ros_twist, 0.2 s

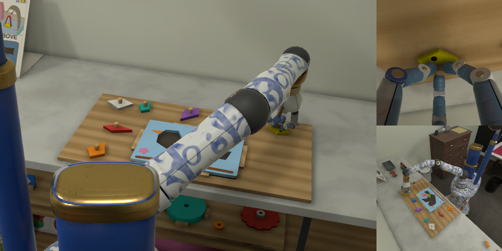R 566 -460 839, 32 -7 -95, 81 55 23, 10, tips 0 -12 146, 12 7 146, -11 6 146. Base. Camera -717 -37 1643, 84 -10 -53, -8 -99 6

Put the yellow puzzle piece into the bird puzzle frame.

twist: {linear: {x: -0.001, y: 0.000, z: 0.019}, angular: {x: 0.00, y: 0.00, z: 0.00}}
gripper: {position: 0.000}
thumb: {thumb_x: 0.000, thumb_y: 0.000, thumb_z: 0.000}
index: {index_x: 0.000, index_y: 0.000, index_z: 0.000}
middle: {middle_x: 0.000, middle_y: 0.000, middle_z: 0.000}
cmd_vel: {linear: {x: 0.000, y: 0.000}, angular: {z: 0.00}}
